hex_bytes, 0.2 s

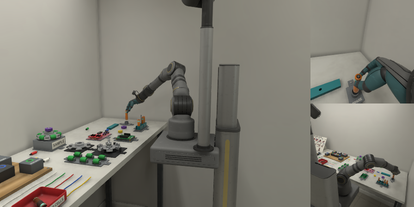R -194 343 1755, -52 82 -23, -40 0 92, 6, tips 13 26 104, 13 52 105, 6 38 53. Base. Camera 436, 0 16 99, 100 0 0

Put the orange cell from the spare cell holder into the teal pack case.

7327C97758106DB80BFFF800800800800800800800800800800800800
